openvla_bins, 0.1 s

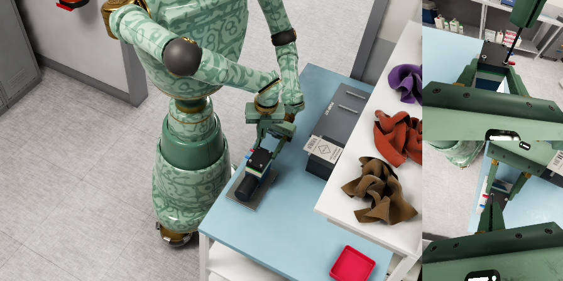R 156 -21 1448, -2 63 78, 100 -1 3, 3. L 175 35 1517, -49 81 -33, -86 -40 32, 56. Base. Camera 1296, 1 -63 -77

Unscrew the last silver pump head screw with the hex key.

128 129 129 128 114 112 0 128 128 128 128 128 128 106 128 128 128
